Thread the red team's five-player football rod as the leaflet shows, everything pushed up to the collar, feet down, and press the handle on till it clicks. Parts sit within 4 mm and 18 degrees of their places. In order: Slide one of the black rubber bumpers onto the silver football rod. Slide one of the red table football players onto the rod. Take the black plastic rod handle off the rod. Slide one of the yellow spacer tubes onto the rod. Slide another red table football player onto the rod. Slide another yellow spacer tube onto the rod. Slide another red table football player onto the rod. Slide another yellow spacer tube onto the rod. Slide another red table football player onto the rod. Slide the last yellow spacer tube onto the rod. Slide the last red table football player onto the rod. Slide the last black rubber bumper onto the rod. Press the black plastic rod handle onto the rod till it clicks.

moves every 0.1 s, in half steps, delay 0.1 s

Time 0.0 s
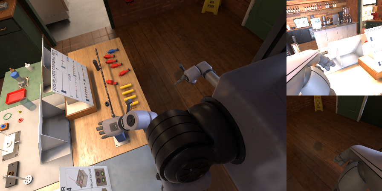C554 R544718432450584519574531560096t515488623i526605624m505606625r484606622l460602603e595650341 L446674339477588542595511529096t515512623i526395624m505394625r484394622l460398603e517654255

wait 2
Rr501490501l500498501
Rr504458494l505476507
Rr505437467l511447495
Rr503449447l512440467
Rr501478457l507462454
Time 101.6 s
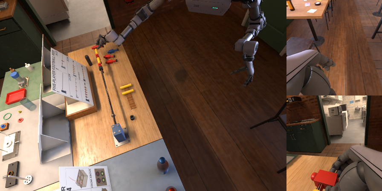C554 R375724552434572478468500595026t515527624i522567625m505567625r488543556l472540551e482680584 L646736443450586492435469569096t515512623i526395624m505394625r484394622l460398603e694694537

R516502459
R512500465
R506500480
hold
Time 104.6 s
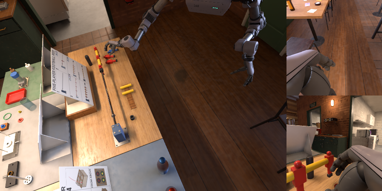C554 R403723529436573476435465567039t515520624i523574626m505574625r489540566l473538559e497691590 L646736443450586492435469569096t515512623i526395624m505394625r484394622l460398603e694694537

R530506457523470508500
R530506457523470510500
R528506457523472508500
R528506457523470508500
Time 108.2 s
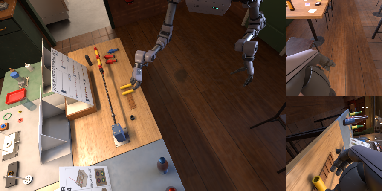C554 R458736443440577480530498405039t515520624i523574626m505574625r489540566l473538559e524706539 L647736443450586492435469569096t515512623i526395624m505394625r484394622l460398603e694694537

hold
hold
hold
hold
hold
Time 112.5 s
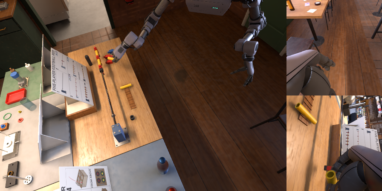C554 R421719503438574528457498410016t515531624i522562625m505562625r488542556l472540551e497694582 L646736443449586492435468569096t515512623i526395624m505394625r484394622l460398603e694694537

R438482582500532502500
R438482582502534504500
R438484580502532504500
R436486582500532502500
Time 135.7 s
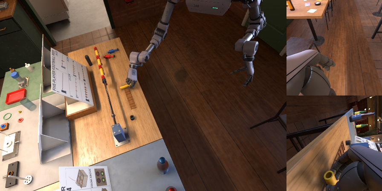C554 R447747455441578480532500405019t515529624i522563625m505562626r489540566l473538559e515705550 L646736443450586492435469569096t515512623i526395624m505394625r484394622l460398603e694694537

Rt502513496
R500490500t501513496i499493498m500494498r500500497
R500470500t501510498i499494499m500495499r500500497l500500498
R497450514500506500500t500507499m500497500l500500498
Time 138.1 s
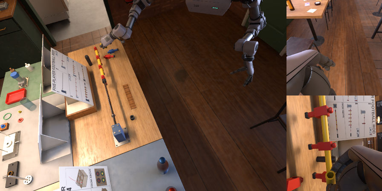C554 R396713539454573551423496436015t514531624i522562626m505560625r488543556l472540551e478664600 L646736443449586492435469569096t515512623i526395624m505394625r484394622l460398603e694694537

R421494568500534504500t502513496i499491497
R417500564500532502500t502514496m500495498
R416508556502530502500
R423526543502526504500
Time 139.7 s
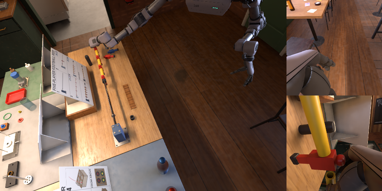C554 R368724555471567568406493467015t515531624i522562626m505560625r488543556l472540551e478679562 L647736443450586492435469569096t515512623i526395624m505394625r484394622l460398603e694694537

R506498482514498505500
R508500483514500503500
R508498481510500503500
R508498477
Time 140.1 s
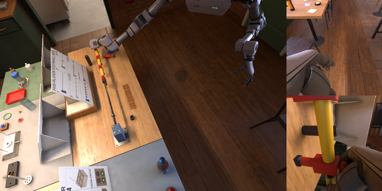C554 R369724552469560573406493465015t515531624i522562626m505560625r488543556l472540551e479680559 L647736443450586492435469569096t515512623i526395624m505394625r484394622l460398603e694694537

R512500465
R517500451
R522500438
R522500436
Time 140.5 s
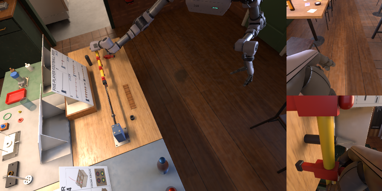C554 R372723544468559574407493465015t515531624i522562626m505559625r488543556l472540551e480681554 L646736443450586492435469569096t515512623i526395624m505394625r484394622l460398603e694694537

R523500434
R522500438
R519500446
R514500457
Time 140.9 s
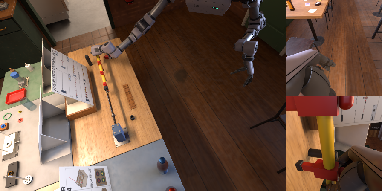C554 R377724530468559574407493465015t515531624i522562626m505559625r488543556l472540551e483682545 L647736443450586492435469569096t515512623i526395624m505394625r484394622l460398603e694694537

R509500475
hold
hold
hold
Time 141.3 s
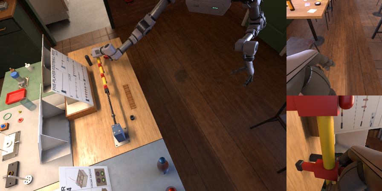C554 R378724525468559574406493465015t515531624i522562626m505559625r488543556l472540551e484682540 L646736443450586492435469569096t515512623i526395624m505394625r484394622l460398603e694694537

hold
hold
R498500502
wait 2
R500500502t501508498i500494498m500499500
Rt500503499i500498499m500499500
Rt500499500i500501500m500501500
hold
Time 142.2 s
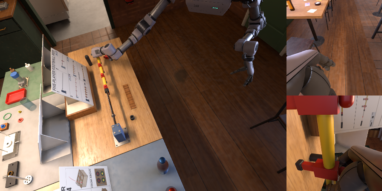C554 R378724526468559574407493465016t515530624i522563626m505560625r488543556l472540551e484682541 L646736443450586492435469569096t515512623i526395624m505394625r484394622l460398603e694694537

Rt500499500i500501500m500501500
Rt500499500i500501500m500502500
Rt500497500i500503500m500503500
Rt500494500i501507500m500508500r500499503l500499502
Rt500491500i501509500m500511500r500498506l500499504
Rm500510500r500497507l500499504
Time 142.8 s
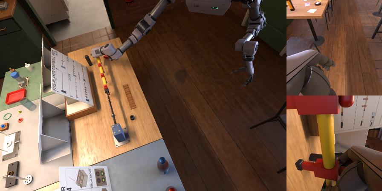C554 R378724526468559574407493465028t514525624i522568626m505566625r488542557l472540552e484682541 L646736443450586492435469569096t515512623i526395624m505394625r484394622l460398603e694694537

Rt501497500r500499506l500499505
Rr500500504l500499504
Rr500500503l500499504
hold
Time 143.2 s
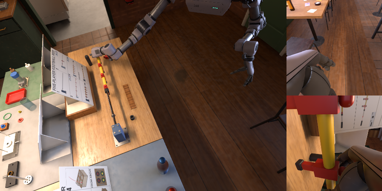C554 R378724526468559574407493465039t515520624i523573626m505574625r489540564l473538557e484682541 L646736443450586492435469569096t515512623i526395624m505394625r484394622l460398603e694694537

R500496500
R500478504
R501458508
R505446513494506503500
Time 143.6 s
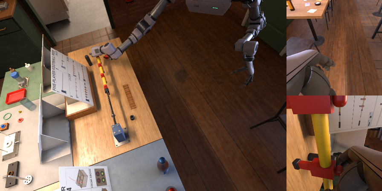C554 R378719527468559574407493465039t515520624i523574626m505574625r489540566l473538559e483682544 L646736443450586492435469569096t515512623i526395624m505394625r484394622l460398603e694694537

R509448515487512509500
R511470515481518512500
R513498513477522514500
R515510512474524516500
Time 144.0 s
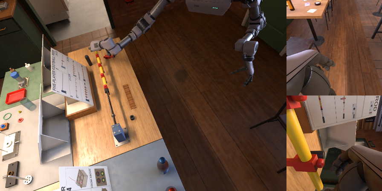C554 R380712529471565570404483476039t515520624i523574626m505574625r489540566l473538559e483683549 L646736443450586492435469569096t515512623i526395624m505394625r484394622l460398603e694694537

R515512512474524516500
R515512512476524516500
R515514512476524516500
R515514512474524516500
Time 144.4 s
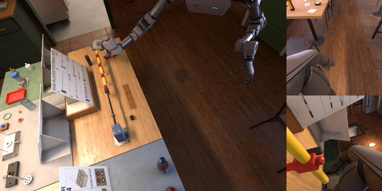C554 R383715531474574561405469498039t515520624i523574626m505574625r489540566l473538559e484685552 L646736443450586492435469569096t515512623i526395624m505394625r484394622l460398603e694694537

R515512512474524516500
R515512514474524516500
R515514512474524516500
R515514512476524516500
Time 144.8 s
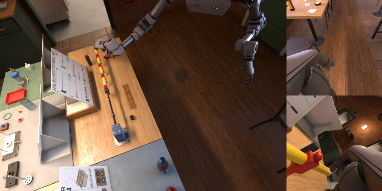C554 R387719534474583549412458524039t515520624i523574626m505574625r489540566l473538559e486687555 L646736443450586492435469569096t515512623i526395624m505394625r484394622l460398603e694694537

R517514512474524516500
R517512512474524516500
R517512514474524516500
R517514514474524516500
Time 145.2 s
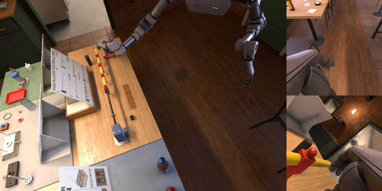C554 R391722536471588537424455548039t515520624i523574626m505574625r489540566l473538559e487689558 L646736443450586492435469569096t515512623i526395624m505394625r484394622l460398603e694694537

R515514514476524516500
R515514512476524516500
R517514512476522516500
R517514512474522516500
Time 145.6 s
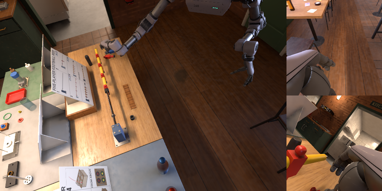C554 R394725538467590527438457566039t515520624i523574626m505574625r489540566l473538559e488690560 L646736443450586492435469569096t515512623i526395624m505394625r484394622l460398603e694694537

R517514514475524514500
R517514512474524516500
R517512512476524516500
R517514512474524516500
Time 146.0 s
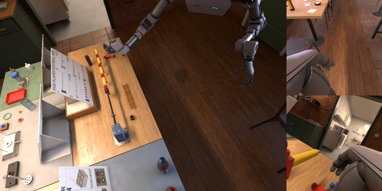C554 R397728540459590516456465583039t515520624i523574626m505574625r489540566l473538559e490691564 L646736443450586492435469569096t515512623i526395624m505394625r484394622l460398603e694694537

R517514512474524516500
R517516514474522516500
R517516512474522516500
R517516512475524514500
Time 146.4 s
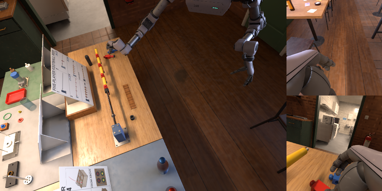C554 R401731542450587507475478594039t515520624i523574626m505574625r489540566l473538559e491692569 L646736443450586492435469569096t515512623i526395624m505394625r484394622l460398603e694694537

R517516512475524514500
R513518511476524516500
R509522511479522514500
R497530506485514509500
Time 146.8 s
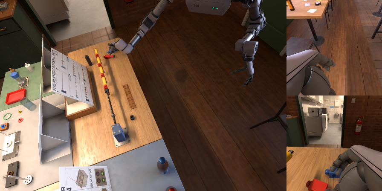C554 R403735545441581501494494600039t515520624i523574626m505574625r489540566l473538559e493693573 L646736443450586492435469569096t515512623i526395624m505394625r484394622l460398603e694694537

R486534503492506503500
R488522499496502502500
R494506499
hold
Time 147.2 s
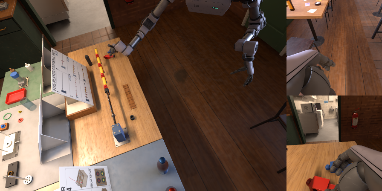C554 R401740545439579499499500600039t515520624i523574626m505574625r489540566l473538559e493694571 L646736443450586492435469569096t515512623i526395624m505394625r484394622l460398603e694694537

hold
R494510499
R486520501
R482526498
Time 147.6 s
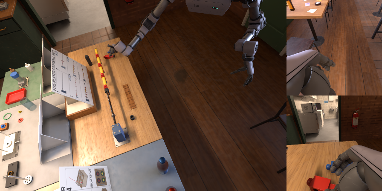C554 R400742545439579499499500600039t515520624i523574626m505574625r489540566l473538559e493694569 L647736443450586492435469569096t515512623i526395624m505394625r484394622l460398603e694694537

R480526498
R482524500
R486520501
hold
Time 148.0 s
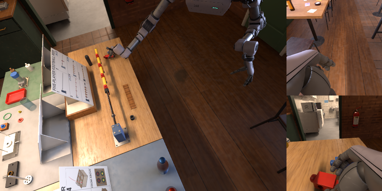C554 R396747545439579499499500600039t515520624i523574626m505574625r489540566l473538559e492693562 L646736443450586492435469569096t515512623i526395624m505394625r484394622l460398603e694694537

R498502498500498500500
hold
hold
Rt500502500i500496499m500499500
Rt500505500i499493499m500495500
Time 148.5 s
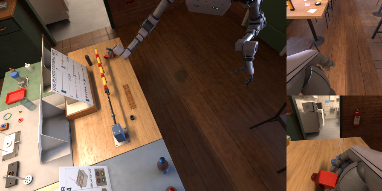C554 R396747545439579499498500600039t515520624i523574626m505574625r489540566l473538559e492693562 L646736443450586492435469569096t515512623i526395624m505394625r484394622l460398603e694694537

hold
Rt500505500i500496500m500495500
Rt500504500i500497500m500495500
Rt500499500i500501500m500495500
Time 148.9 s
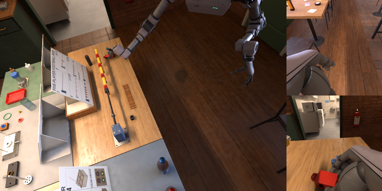C554 R396747545439579499498500600029t515525625i522567625m505568625r489540566l473538559e492693562 L646736443450586492435469569096t515512623i526395624m505394625r484394622l460398603e694694537

Rt500506498i500498499m500498499
Rt501513497i500495499m500497498r500500497l500500497
R502498500t501519495i499492498m500495497
R512486501t501516496r500500497
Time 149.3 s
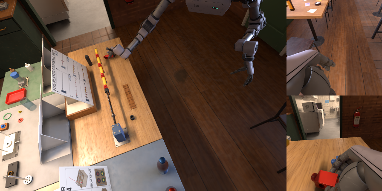C554 R396747545439579499498500600026t515526624i522567625m505567625r489540564l473538558e492693562 L646736443450586492435469569096t515512623i526395624m505394625r484394622l460398603e694694537

R520470504t502516496i499491498m500492498r500500497l500500498
R515448514500494502500l500500498
R501434526499488506500r500500497l500500498
R474432540499480508500m500492497r500501497l500501498
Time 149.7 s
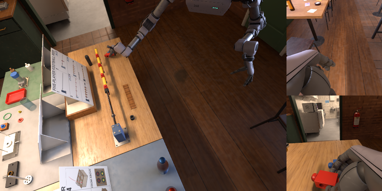C554 R399739547438578497496500600025t515527624i522567625m505567625r489540561l473538555e492692576 L647736443450586492435469569096t515512623i526395624m505394625r484394622l460398603e694694537

R447442549499474508500
R433444550499470508500r500501498l500501498
R431448545497472508500
R433464527497478508500r500501498l500501498
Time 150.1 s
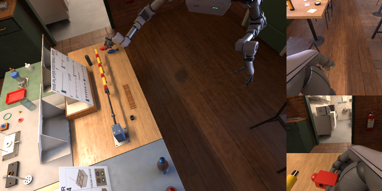C554 R389728555435575486479500598025t515527624i522567625m505567625r488541558l473539553e486681591 L647736443449586492435469569096t515512623i526395624m505394625r484394622l460398603e694694537

R433480507499486506500
R446494493500494502500
R461502486
R481504490
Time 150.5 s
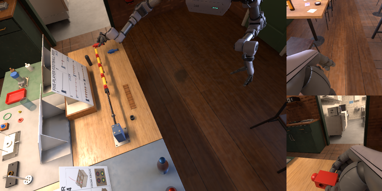C554 R375723558434572478468500595025t515527624i522567625m505567625r488542556l472540551e481675591 L646736443450586492435469569096t515512623i526395624m505394625r484394622l460398603e694694537

R494504495
hold
hold
R505502490
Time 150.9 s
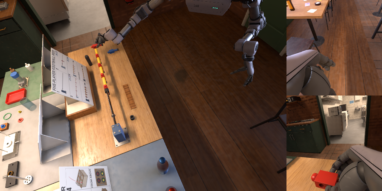C554 R373723557434572478468500595025t515527624i522567625m505567625r488542556l472540551e481677586 L647736443450586492435469569096t515512623i526395624m505394625r484394622l460398603e694694537

R510504481
R510502477502500502500
R508500477
R511500469
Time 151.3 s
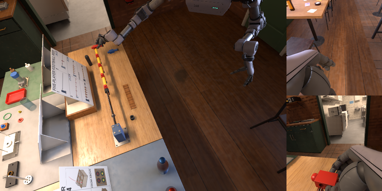C554 R375724553434572478468499595025t515527624i522567625m505567625r488542556l472540551e482680583 L647736443450586492435469569096t515512623i526395624m505394625r484394622l460398603e694694537

R514500461
R514500459
R509500467
R506500480
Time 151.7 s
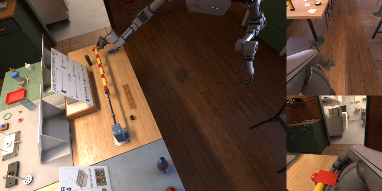C554 R377724546434572479468499595025t515527624i522567625m505567625r488542556l472540551e483683579 L647736443450586492435469569096t515512623i526395624m505394625r484394622l460398603e694694537

hold
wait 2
Rt501512497i499493498m500494498r500501500
Rt500504499i500497499m500498499
Rt500499500i500501500m500501500r500499500
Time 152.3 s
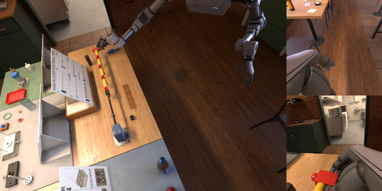C554 R378724544433572479468499595026t515527624i522567625m505567625r488542556l472540551e484684577 L646736443450586492435469569096t515512623i526395624m505394625r484394622l460398603e694694537

Rr500499500
Rt500499500i500501500
Rt500499500m500501500
Rt500497500i500503500m500503500
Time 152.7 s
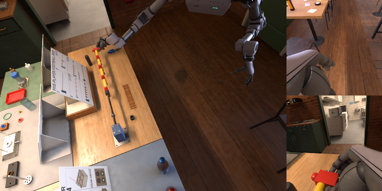C554 R378724544434572478468499595029t515525624i522569625m505569625r488542556l472540551e484684577 L647736443450586492435469569096t515512623i526395624m505394625r484394622l460398603e694694537

Rt500492500i501507500m500507500r500499503l500499502
Rt501490500i501508500m500507500r500499505l500499504
Rt501490500i500505500r500500507l500499504
Rt501493500r500499506l500499505
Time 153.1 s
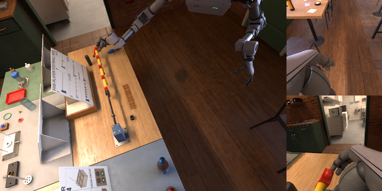C554 R378724544434572478468499595046t515516624i523577625m505576625r489541561l473539555e484684577 L647736443450586492435469569096t515512623i526395624m505394625r484394622l460398603e694694537

R498500500r500499505l500499504
R502500500l500499503
R518494506t501500500
R537490512t500502500l500500501
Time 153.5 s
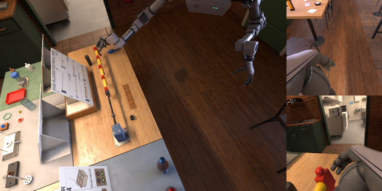C554 R379723544433571478468499595050t515512624i523577625m505577625r489540566l473538559e484683580 L646736443450586492435469569096t515512623i526395624m505394625r484394622l460398603e694694537

R564490506500494498500t500504500
R580490488500486498500
R575498457500476498500
R561506428500468498500
